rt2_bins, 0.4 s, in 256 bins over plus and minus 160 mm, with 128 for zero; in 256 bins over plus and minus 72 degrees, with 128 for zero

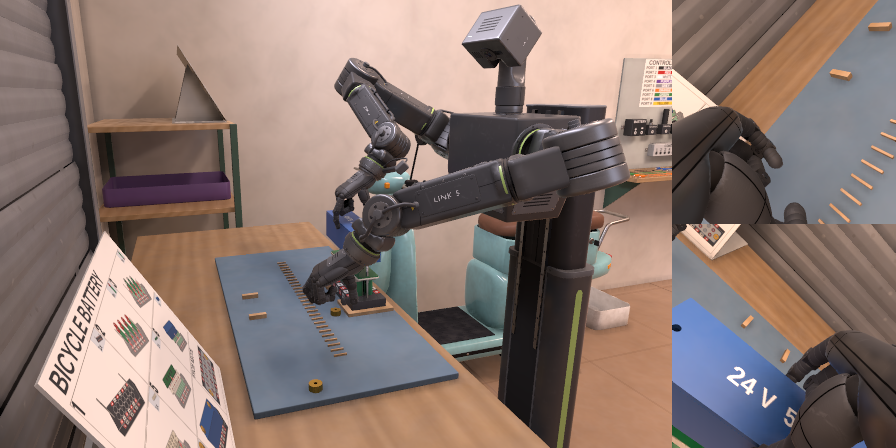R 440 -3 180, 0 -1 -100, 100 0 0, 35, tips 12 6 105, 13 70 105, 5 38 53, -9 36 47, -18 35 42. L 559 227 96, -4 -11 -99, -94 33 0, 20, tips 13 -16 91, 14 -60 91, 5 -37 62, -9 -34 56, -18 -33 50. Base. Camera 791 997 461, -29 -92 -26, -95 30 -1

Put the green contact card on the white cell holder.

0 128 128 128 128 128 128 192 128 128 128 128 128 128 128 128 128 128 128 128 128 128 128 162 191 109 135 126 115 191 129 127 128 128 127 128 128 128 128 128 128 128 128 128 128 128 128 128
